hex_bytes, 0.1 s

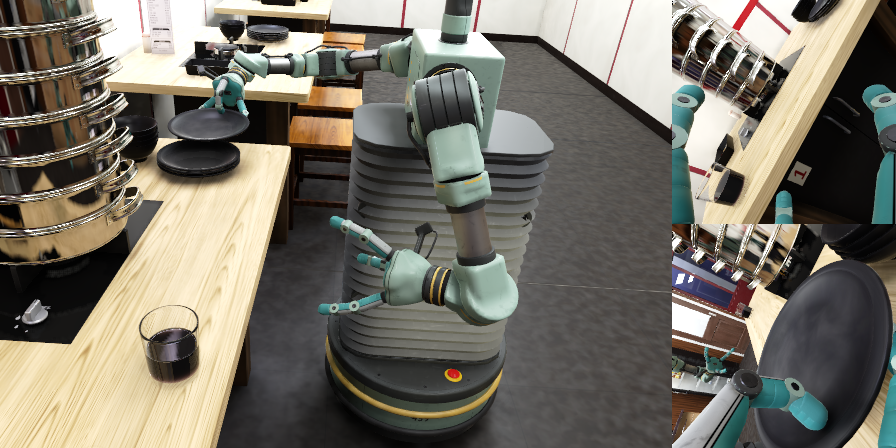R -294 484 1403, -20 26 -94, 6 96 26, 95, tips 0 24 103, 61 39 145, -60 39 146. L 40 516 760, -87 13 48, 49 38 79, 142, tips 0 82 147, 71 -41 147, -71 -41 147. Camera 603, 3 50 87, 100 -5 0

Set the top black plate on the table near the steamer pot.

7967C18D08017F67F257F800800800800800800800800800800800800800800800000800800800800800800800800800
